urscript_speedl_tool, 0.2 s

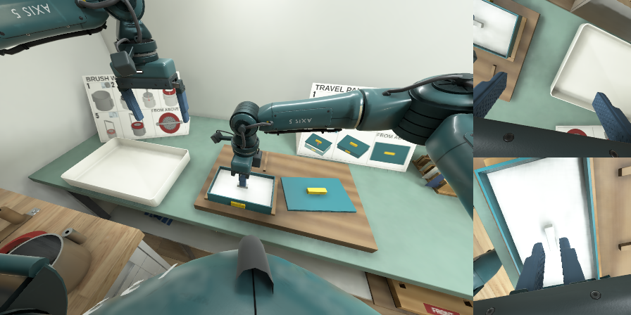R 22 383 311, 1 100 1, 24 -1 97, 20. L -186 193 358, 0 100 0, -100 0 8, 110. Base. Camera 480, 0 68 73, 100 0 0

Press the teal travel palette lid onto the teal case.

speedl(in_tool([-0.125, 0.027, -0.038, 0.00, 0.01, -0.11]), a=5) # right
rq_move(201) # right
speedl(in_tool([0.000, 0.000, 0.000, 0.00, 0.00, 0.00]), a=5) # left
rq_move(0) # left
set_base([0.000, 0.000, 0.00])
